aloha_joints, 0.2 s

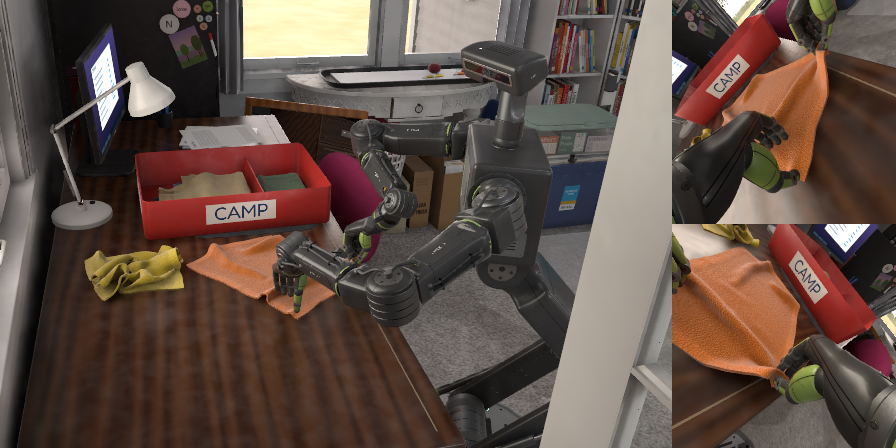R joints 84 13 -106 126 53 -111 145, 347 -45 44, 2 -1 -100, 86 -52 2, 2, tips 18 41 122, 21 59 125, 4 57 125, -13 54 122, -27 55 109. L joints 70 52 -82 98 99 -52 -39, 471 155 32, 1 -1 -100, -25 97 -2, 49, tips 15 -15 125, 21 -79 125, 4 -79 125, -12 -79 122, -28 -81 110. Torso joints 346. Base. Camera 236 1546 956, 9 -89 -45, -99 -13 5
[1.217, 0.904, -1.430, 1.706, 1.728, -0.906, -0.676, 0.51, 0.015, -0.015, 0.125, 0.021, -0.079, 0.125, 0.004, -0.079, 0.125, -0.012, -0.079, 0.122, -0.028, -0.081, 0.110, 1.467, 0.220, -1.856, 2.200, 0.929, -1.946, 2.523, 0.02, 0.018, 0.041, 0.122, 0.021, 0.059, 0.125, 0.004, 0.057, 0.125, -0.013, 0.054, 0.122, -0.027, 0.055, 0.109, 0.346, 0.000, 0.000, 0.000]

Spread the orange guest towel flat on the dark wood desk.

[1.222, 0.892, -1.430, 1.703, 1.722, -0.908, -0.665, 0.51, 0.015, -0.014, 0.125, 0.021, -0.079, 0.125, 0.004, -0.079, 0.125, -0.012, -0.080, 0.122, -0.028, -0.082, 0.109, 1.467, 0.220, -1.856, 2.200, 0.929, -1.946, 2.523, 0.00, 0.017, 0.052, 0.118, 0.021, 0.050, 0.122, 0.004, 0.054, 0.123, -0.013, 0.053, 0.122, -0.027, 0.055, 0.109, 0.346, 0.000, 0.000, 0.000]
